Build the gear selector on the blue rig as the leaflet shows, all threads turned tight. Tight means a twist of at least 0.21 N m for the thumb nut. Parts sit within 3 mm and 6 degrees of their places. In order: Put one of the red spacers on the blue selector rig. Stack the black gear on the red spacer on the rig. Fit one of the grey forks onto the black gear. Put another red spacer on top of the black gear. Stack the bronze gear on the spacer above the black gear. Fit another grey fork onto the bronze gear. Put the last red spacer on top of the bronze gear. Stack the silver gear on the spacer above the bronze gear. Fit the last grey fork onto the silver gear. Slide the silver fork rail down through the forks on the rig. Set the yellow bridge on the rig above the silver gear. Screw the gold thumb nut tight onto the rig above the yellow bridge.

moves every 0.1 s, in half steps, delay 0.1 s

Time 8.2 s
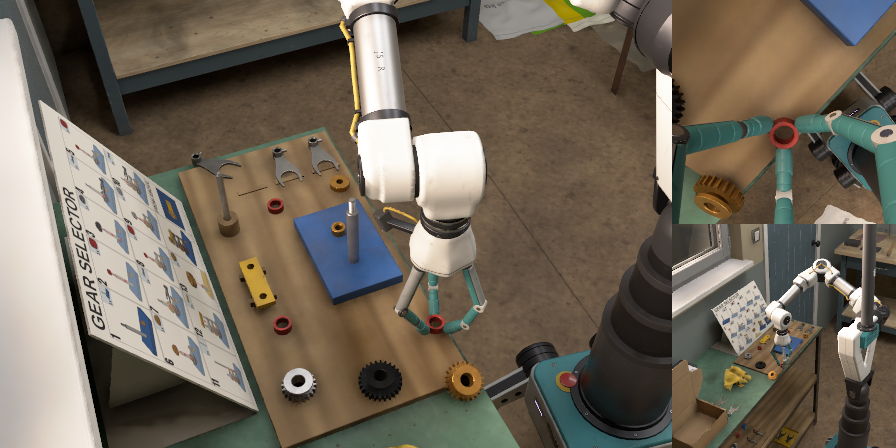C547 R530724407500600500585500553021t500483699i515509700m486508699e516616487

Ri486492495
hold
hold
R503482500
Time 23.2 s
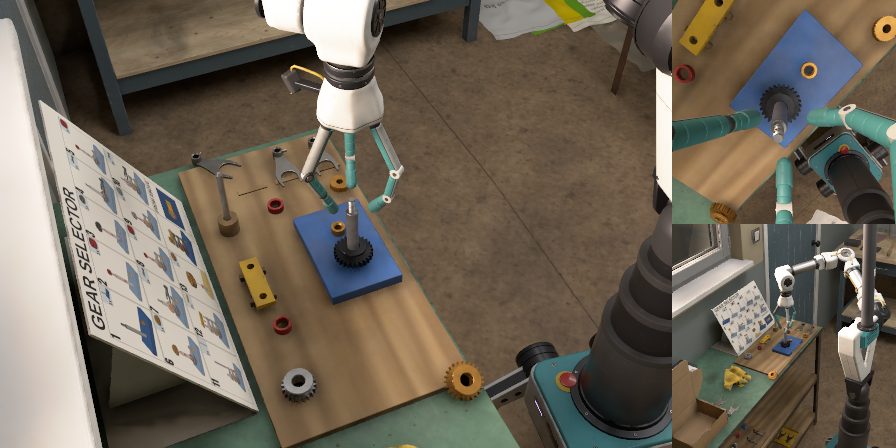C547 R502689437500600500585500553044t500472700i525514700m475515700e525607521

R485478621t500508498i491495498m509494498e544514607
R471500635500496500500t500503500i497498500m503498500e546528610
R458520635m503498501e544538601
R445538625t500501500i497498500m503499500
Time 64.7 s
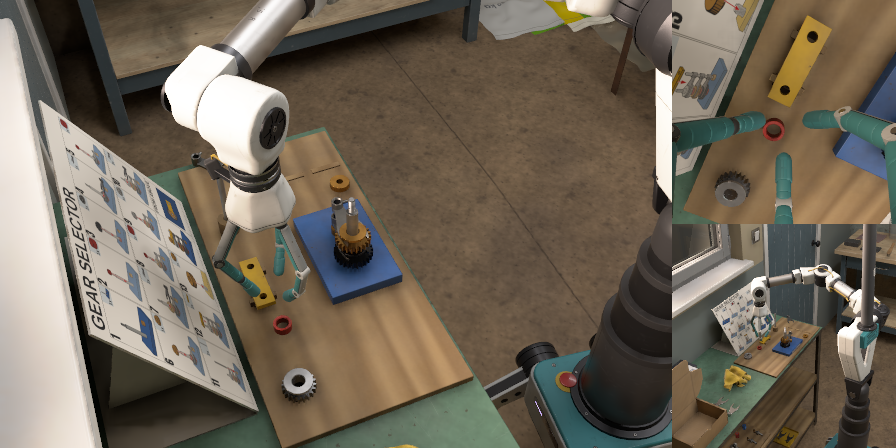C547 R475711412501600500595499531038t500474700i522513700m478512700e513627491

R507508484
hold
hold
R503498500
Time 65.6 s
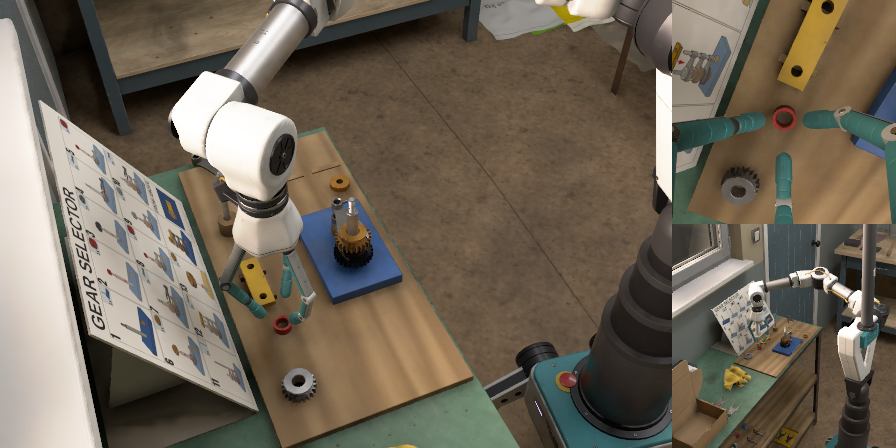C547 R476714408500600500596500529038t500474700i522513700m478512700e513629488

R502542499
R503536497500500503500
R504528499
R503516500
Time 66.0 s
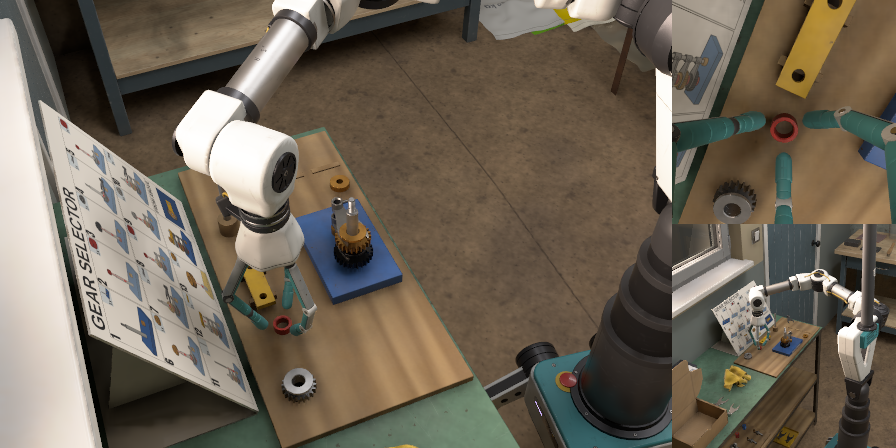C547 R476722408500600500596500529038t500474700i522513700m478512700e512632488

R503506500500500500500
R502500499
Rt500504500i497498500m503498500
Rt500506500i495497500m505497500
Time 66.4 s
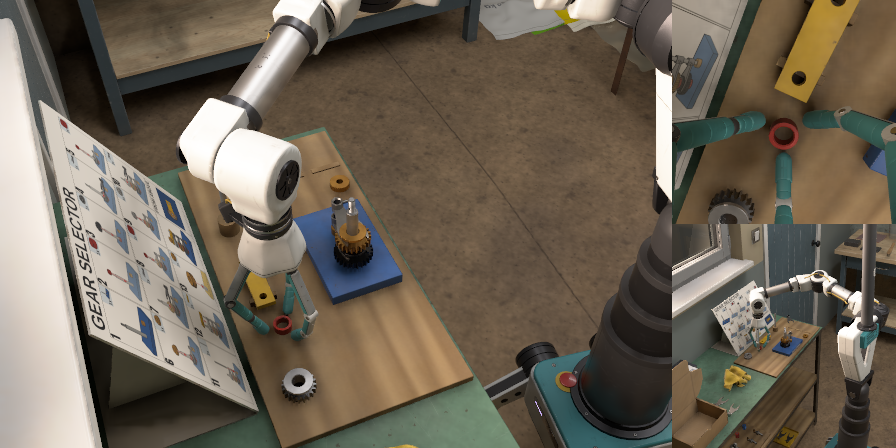C547 R476724408500600500596500529038t500474700i522513700m478512700e512633488

Rt500506500m505497500
Rt500506500i495497500m505497500
Rt500502499i498499499m503499499
Rt500507498i492495497m508496497
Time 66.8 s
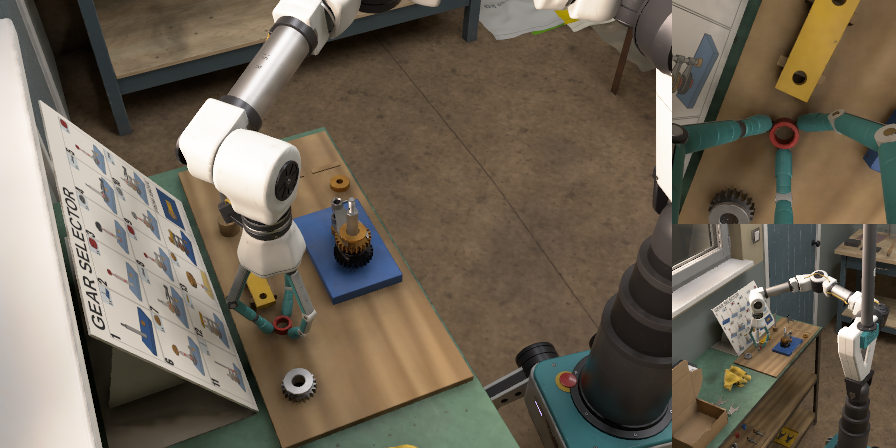C547 R476724408500600500596500529025t500482700i517510700m483509700e512633488

Rt500510496i487493495m513493495
Rt500511496i486492495m514492495
Rt500510497
Ri486492495m513491495
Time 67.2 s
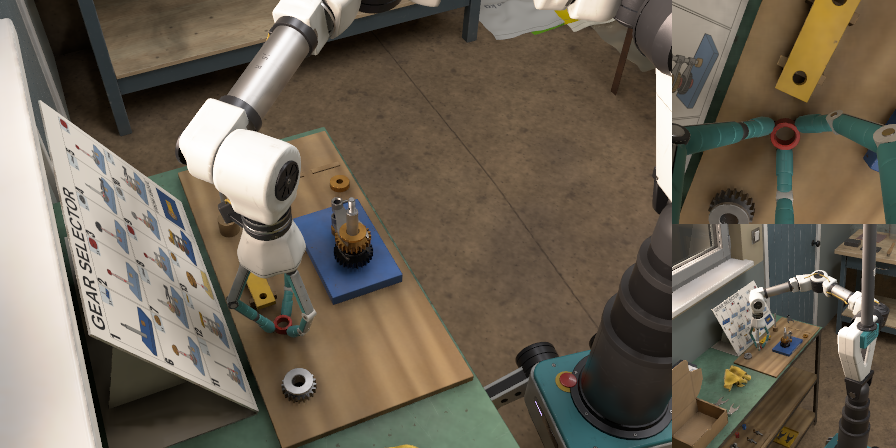C547 R476724408500600500596500529021t500484698i515509699m486509699e512633488

hold
Rm512491495
hold
hold
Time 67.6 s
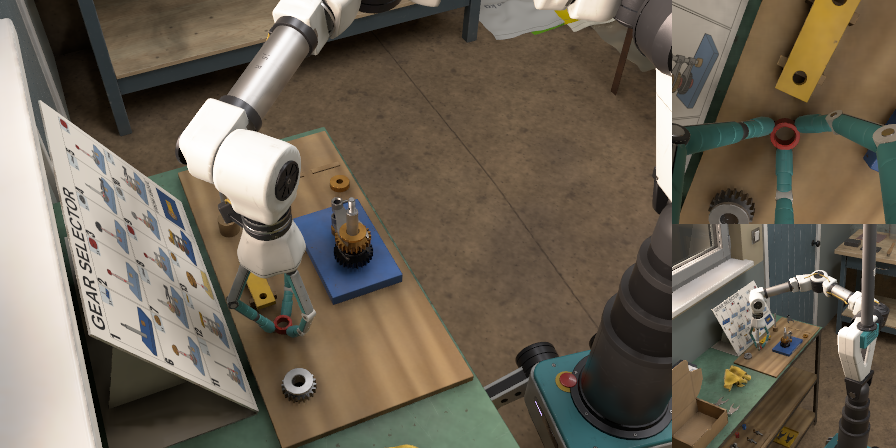C547 R476724408500600500596500529021t500484699i515509699m486508699e512633488

R503482500
R506462501
R515432509e506460516
R528412518
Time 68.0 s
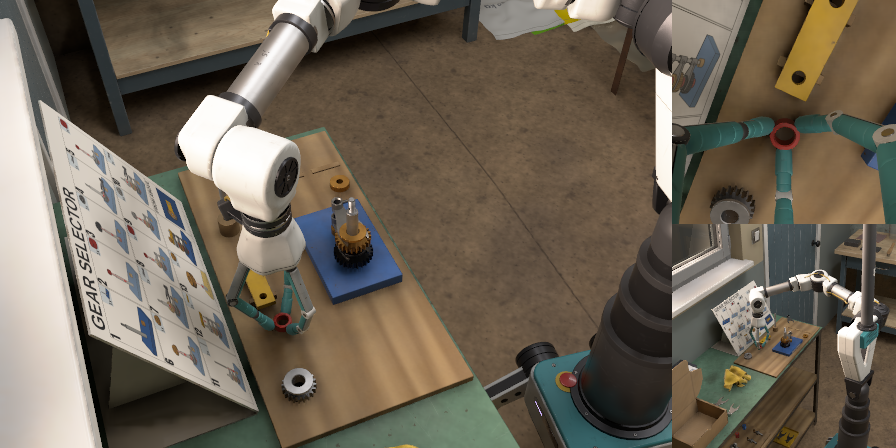C547 R476722408500600500596500529021t500484699i515509699m486508699e512632488

R540388529
R549374537
R558368545
R566374555
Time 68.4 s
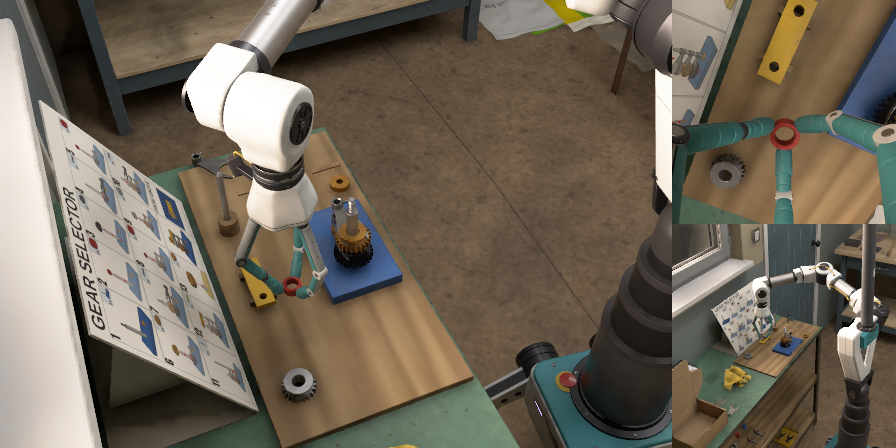C547 R482704412499600500596501529021t500484699i515509699m485508699e514621495

R577396566
R584420574
R576450567e527472576
R559470553e523478559
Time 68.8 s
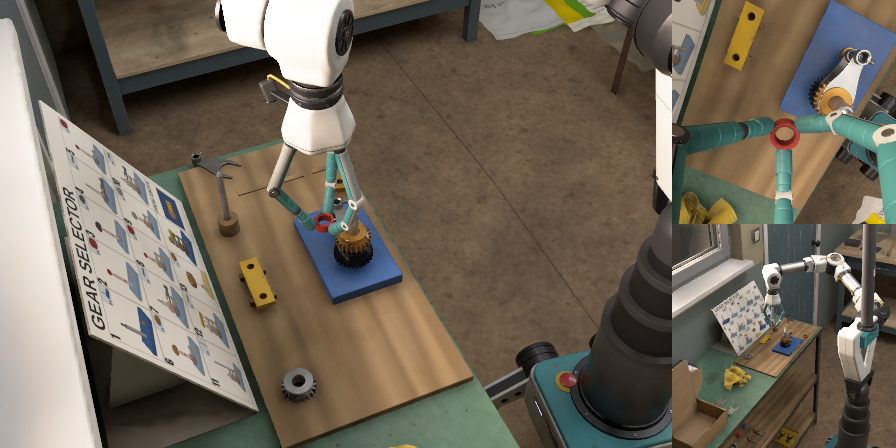C547 R494685423499600500596501529021t500484699i515509699m485508699e519611509

R534488529e512492534
R517494512
hold
hold
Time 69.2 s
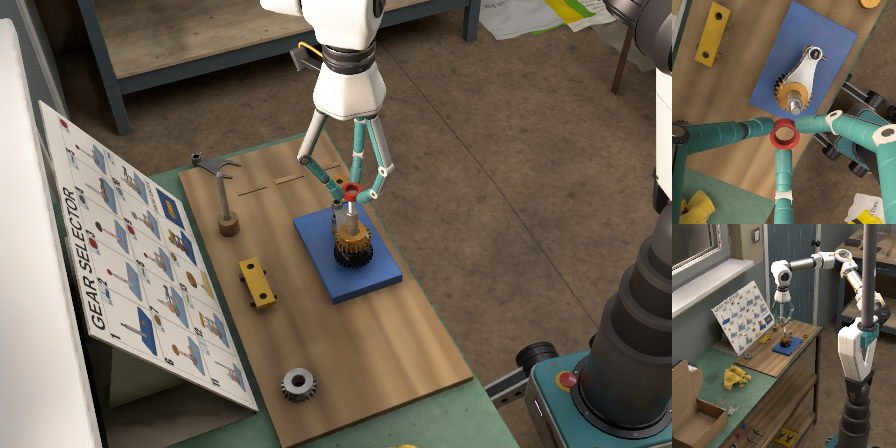C547 R502682430499600500596501529021t500484699i515509699m485508699e522608517

hold
R502504509501500502500
R500514518
R499524524503500500500
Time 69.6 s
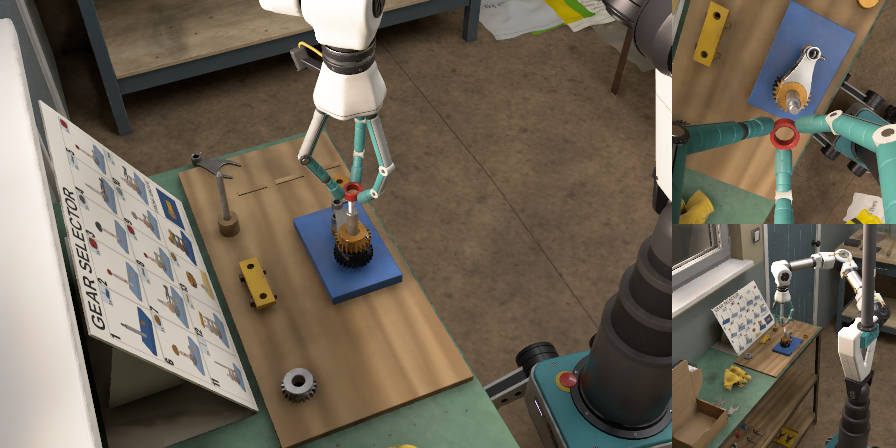C547 R502682431500600500596500529021t500484699i515509699m485508699e523608517

R501534517
R502544509
R501550502
R502548499
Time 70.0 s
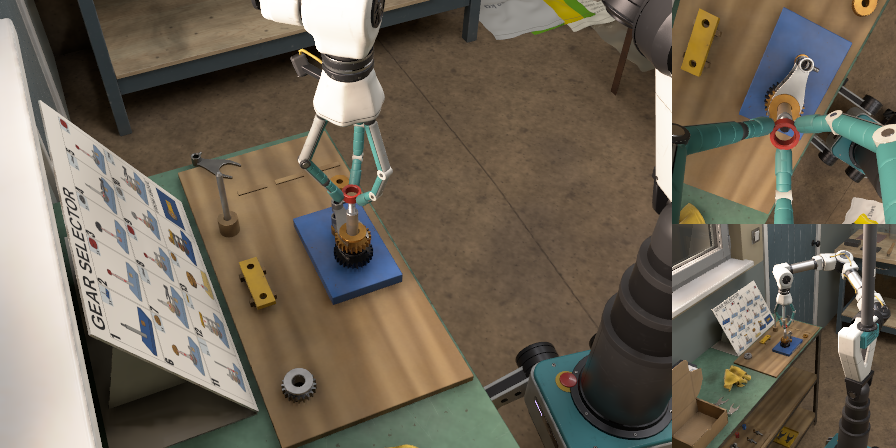C547 R502686434500600501596500529021t500484699i515509699m485508699e522611520

R503546497
R503548497
R504550499
R502544499
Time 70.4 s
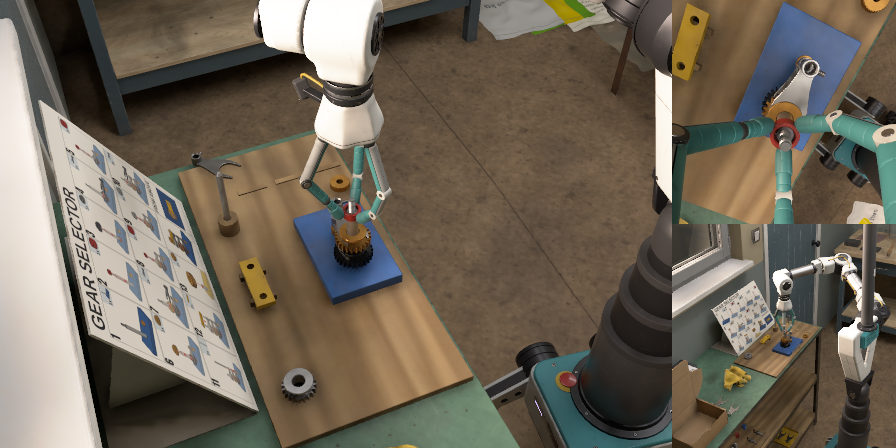C547 R502696434500600501596500529021t500484699i515509699m485508699e521615520

R502534499
R502518499
R503506497500500503500
hold
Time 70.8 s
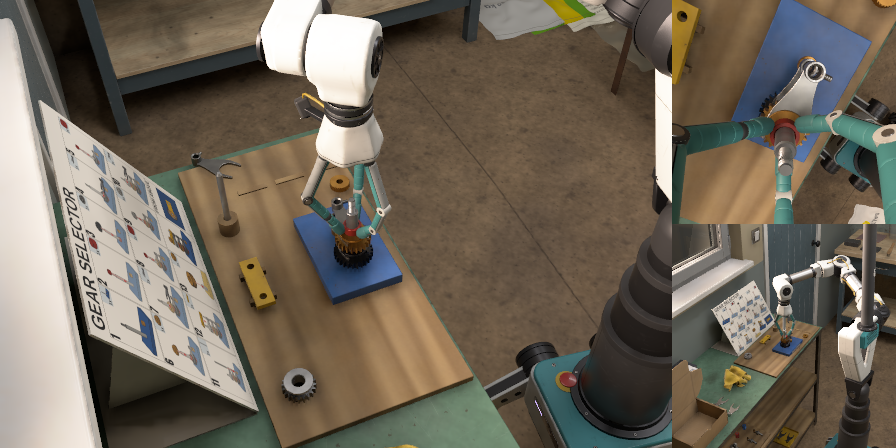C547 R502703434500600501596500529021t500484699i515509699m485508699e520618519

hold
R502498499500500500500
Rt500507498i489495497m510494497
Rt500502499i496498499m503498499
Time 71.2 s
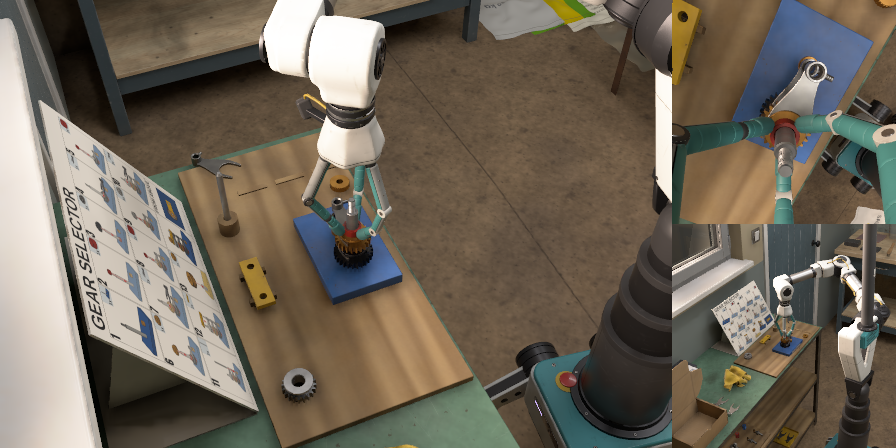C547 R501704434499600501596501529021t500484699i515509699m486508699e520618520

Rt500499500i501500500m499500500
Rt500499500i501500500m499500500
Rt500498500i502501500m499501500
Rm499501500
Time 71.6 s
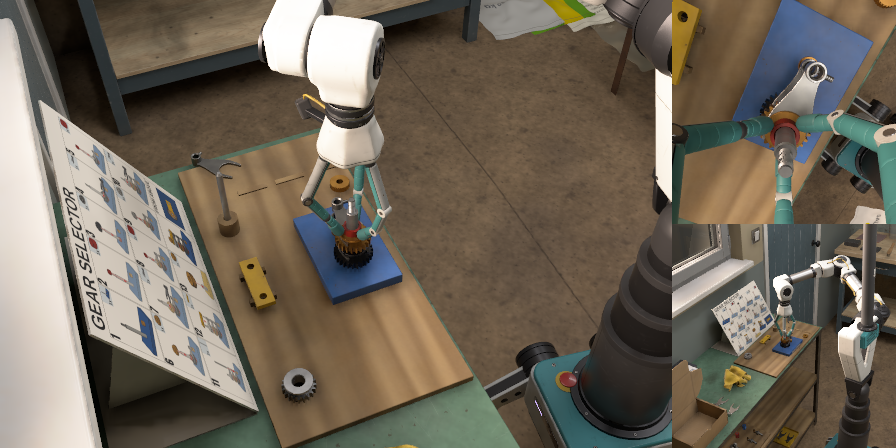C547 R501704434499600501596501529024t500482699i517510699m484509699e520618520

R504494499t500498500i502501500m498501500
R504476499t500495500i504502500m494503500e504490502
R504452499t500495500e509476505
R502416499t500496500
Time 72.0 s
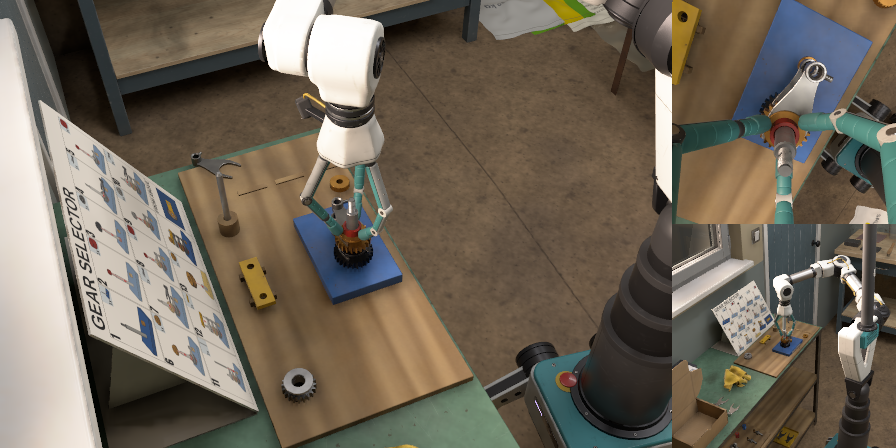C547 R502703434499600501596501529030t500479699i519511699m482511699e520618520

R502392496
R500390490
R499410480500498500500t500496500i504502500m497502500
R491452458502494499500t500490500i508505500m492505500
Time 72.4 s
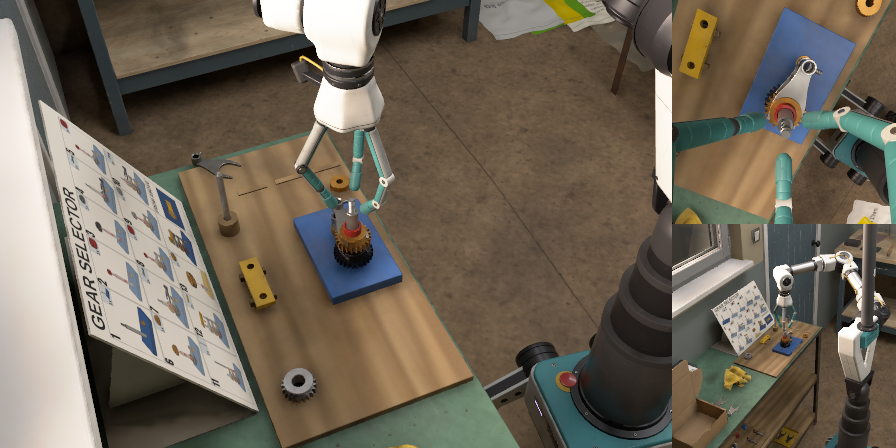C547 R501687434499600501596501529037t500475699i521512699m478513699e522611520

R481490433502490499500i508505500
R471526405500486500500
R464548387500482500500e472526394
R463564380498482501500e473538385
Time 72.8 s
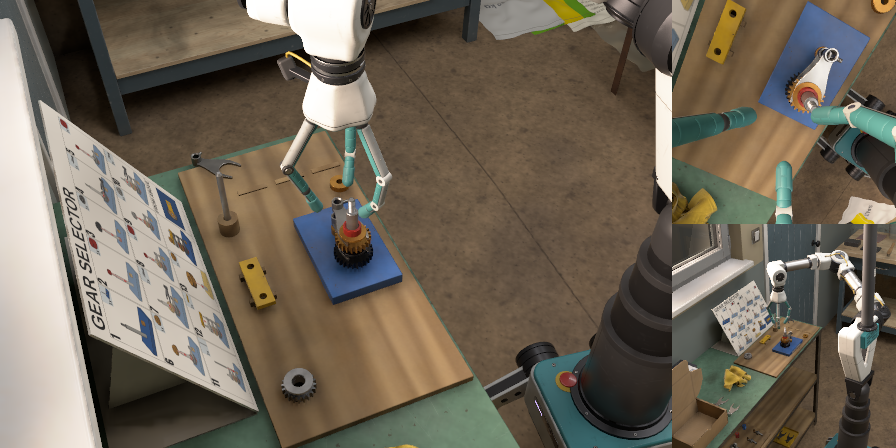C547 R499681426500600501594500533055t500466699i529517699m471517699e520609509

R463574380498482501500e478544386
R462580384498484501500
R461586390498484501500
R463588398498486501500
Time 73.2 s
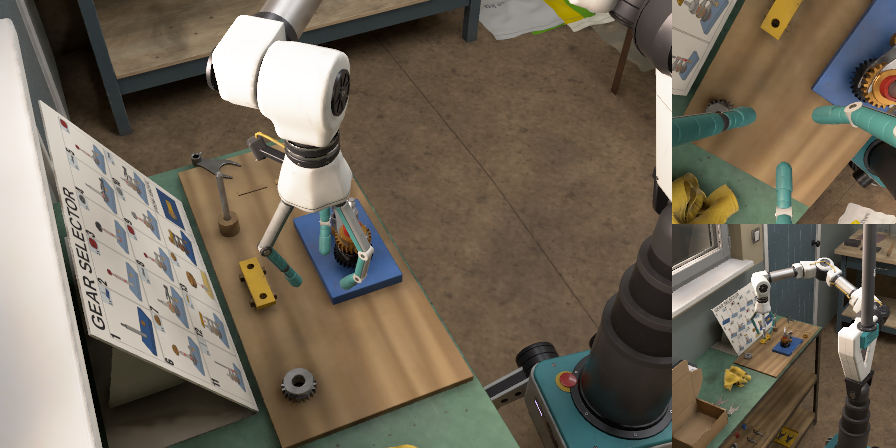C547 R491695403500600501590499544057t500465699i530518699m470517699e516616488

R468588407498486501500
R476572427498490501500
R484552446497492503500
R490528469
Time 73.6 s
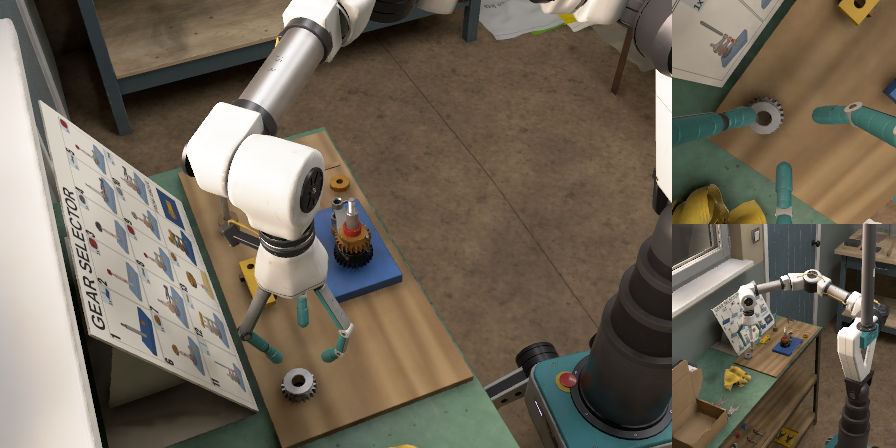C547 R484710387501600501586499551057t500465699i530518699m470517699e516628469

hold
hold
hold
hold
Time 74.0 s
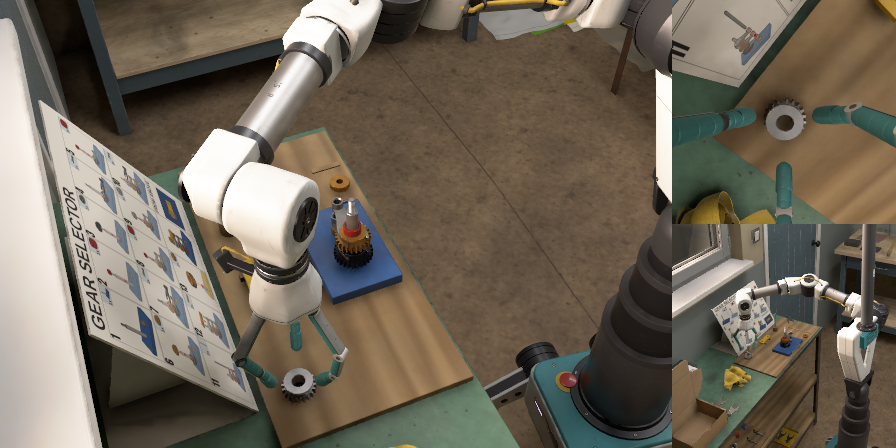C547 R483714383500600500585500553057t500465699i530518699m470517699e516631466

R504510499
R504526499
R504538499
R503542500
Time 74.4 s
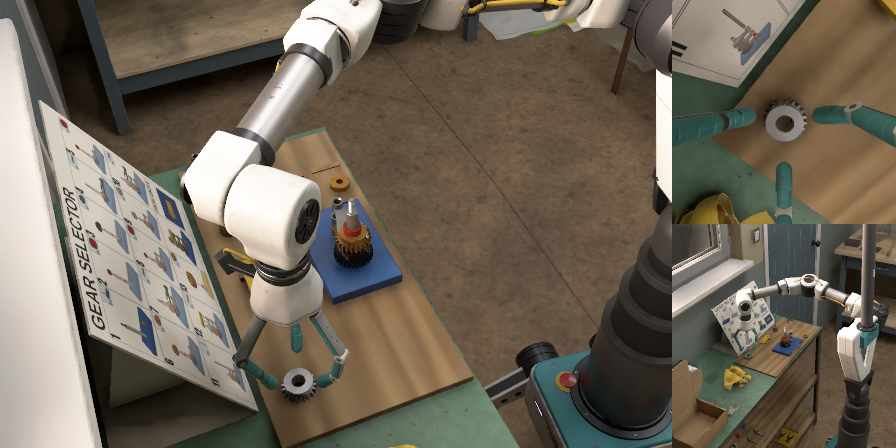C547 R483716383500600500585501553057t500465699i530518699m470517699e516632466

R503536500
R502528499
R503516497
hold
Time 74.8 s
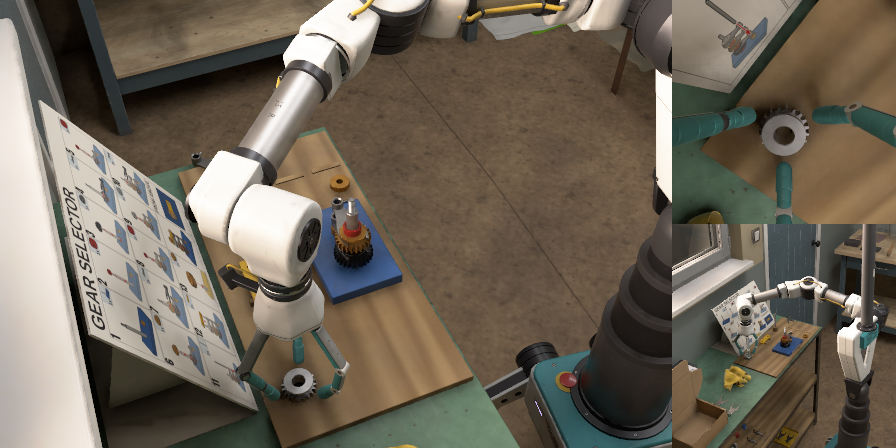C547 R483722383500600500585500553057t500465699i530518699m470517699e515635466

hold
R503498500t500501500i498499500m502499500
Rt500507500i493496500m507496500
Rt500511500i490494500m510494500
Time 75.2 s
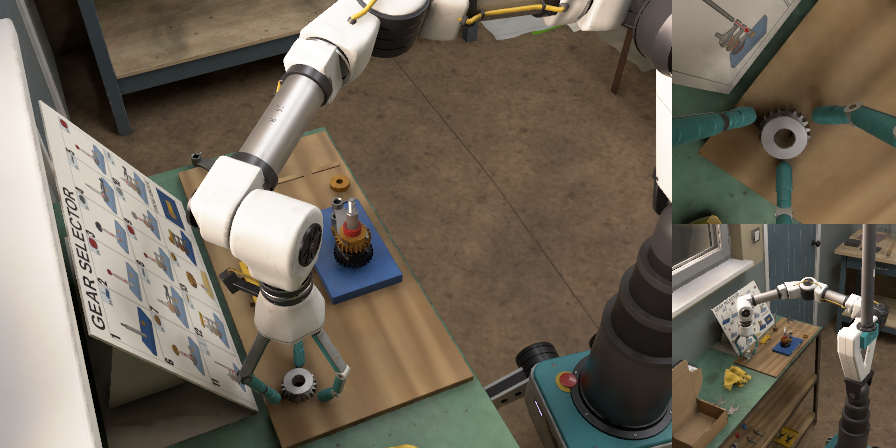C547 R483724383500600500585500553055t500466699i529517699m471517699e515636465

Rt500500501i499499500m501499500
Rt500504499i494496498m506497498
Rt500510497i487492496m513493496
Rt500516496i480488494m520489494
Ri481489494
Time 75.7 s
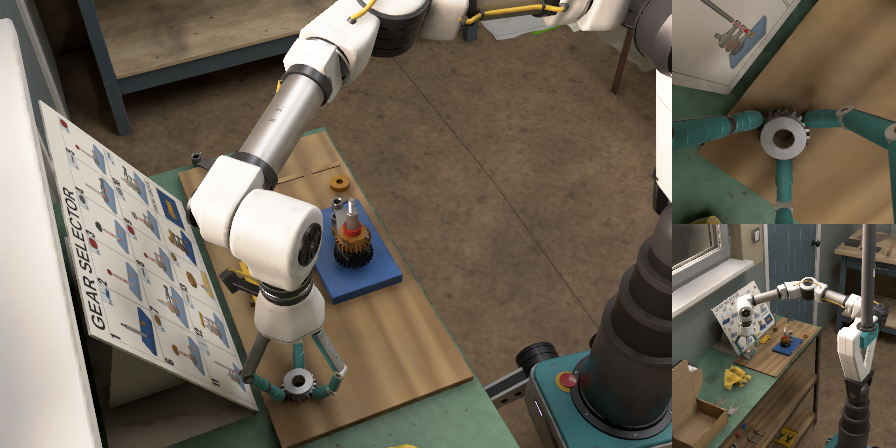C547 R483724383500600500585500553042t500472699i523513699m477513699e515636466

hold
Ri482490494m518489494
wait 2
R503482497
R503464500
R509442514
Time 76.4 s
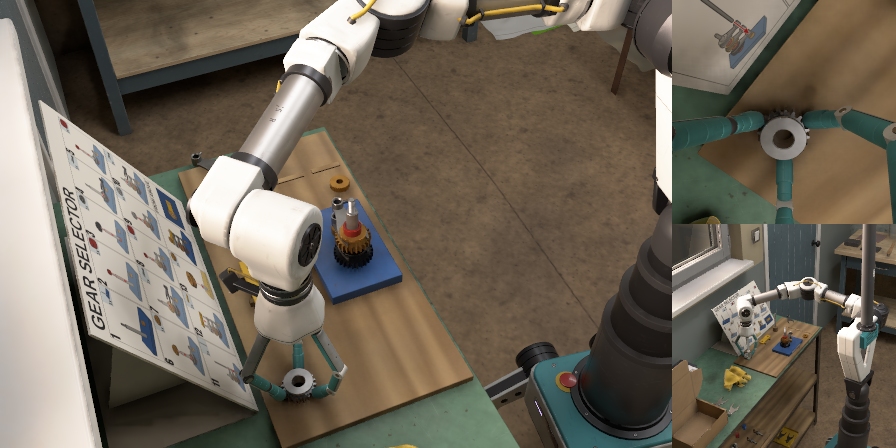C547 R483724383500600500585500553039t500473699i522512699m478513698e515636466

R517428530
R526412554
R534402573
R542396589i481491494m517488494
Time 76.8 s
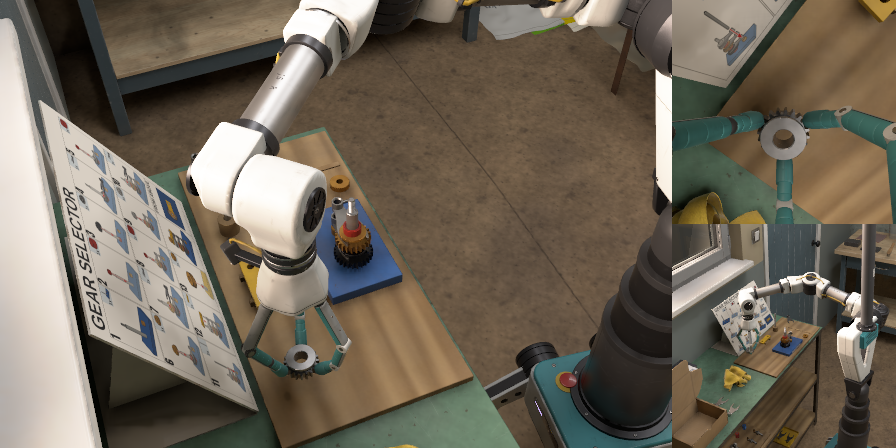C547 R484714386499600500585501553039t500473699i522512699m478513698e515629472

R546398600e506434609
R551404606e513436611
R552412610
R553424612
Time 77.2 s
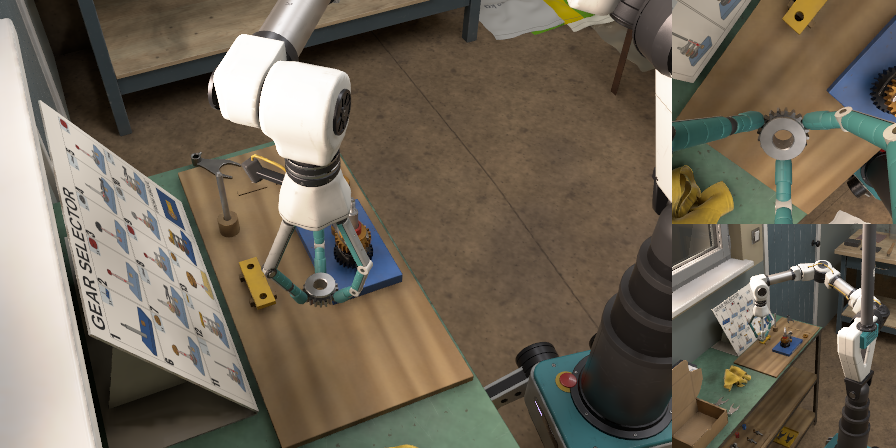C547 R492695404499600499585501553039t500473699i522513699m477513698e516616491

R551436609
R544452591
R533468569
R519482536
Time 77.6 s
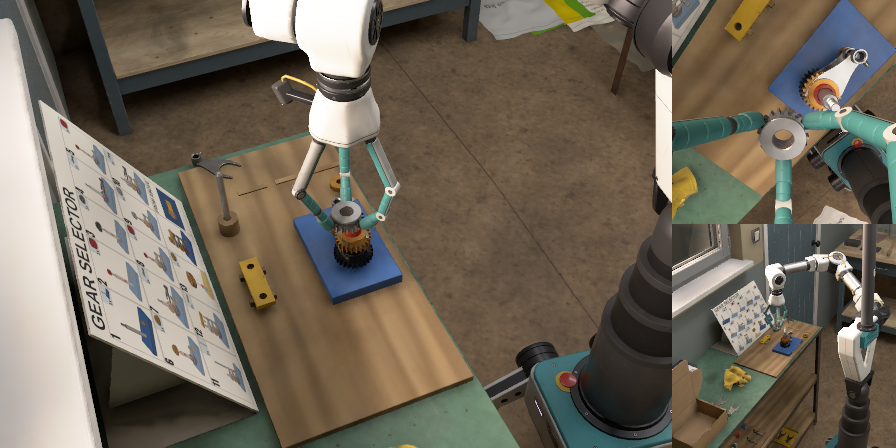C547 R501684424499600499585501553039t500473699i521513699m477513698e520610511

hold
R506496501i483489494m519489494
hold
hold
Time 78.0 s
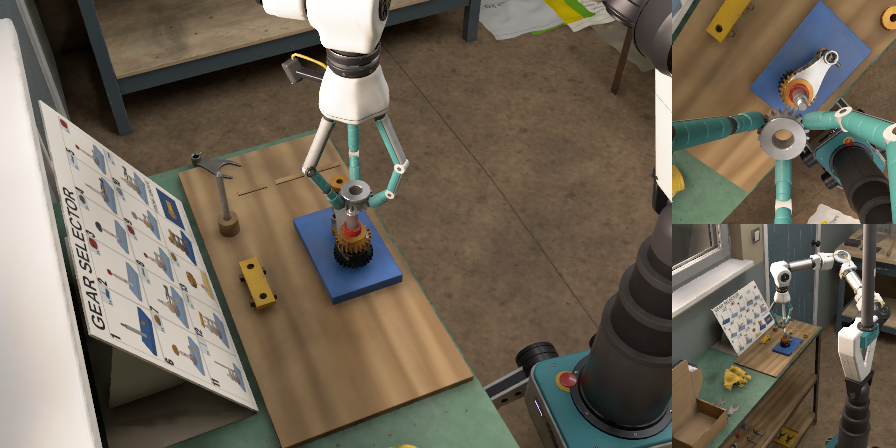C547 R503682428499600500585501553039t500473699i522513699m477513698e522609515

R500498510
R497502521
R494508531
R494516531
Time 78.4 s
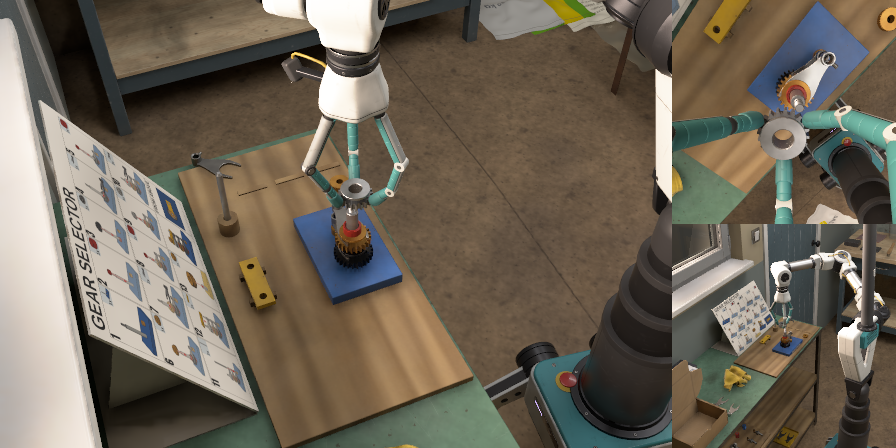C547 R503682429500600500585500553039t500473699i522512699m478513698e522610517

R498524523
R500532513
R503542503
R502550499i482491494
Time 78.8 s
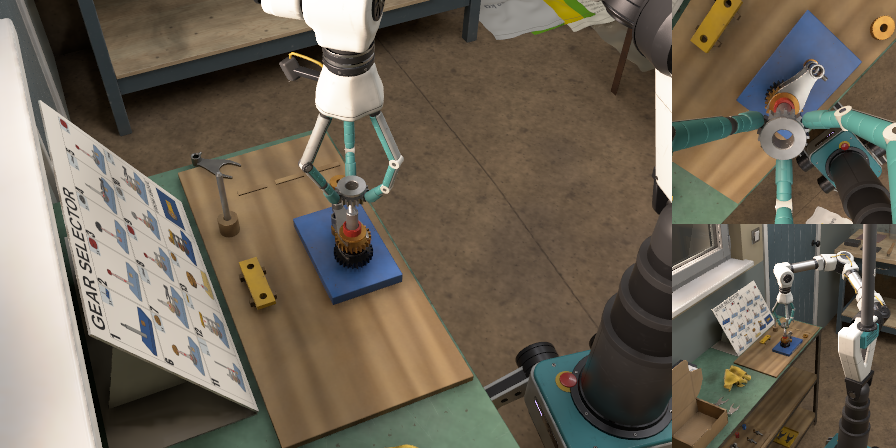C547 R502686435500600500585500553039t500473699i522512699m478513698e522612521

R502554499
R502550499e494520502
R504542499
R504534499
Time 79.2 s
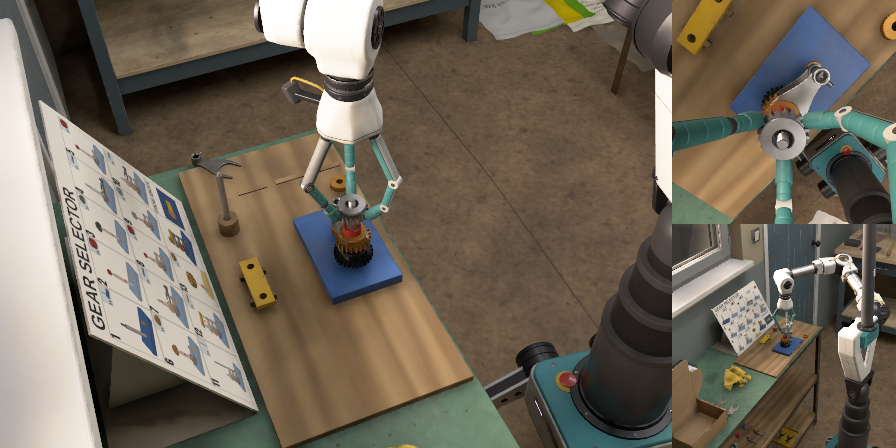C547 R502695435500600500585500553039t500473699i522513699m478513698e521616521

R504520499
hold
hold
R503498497
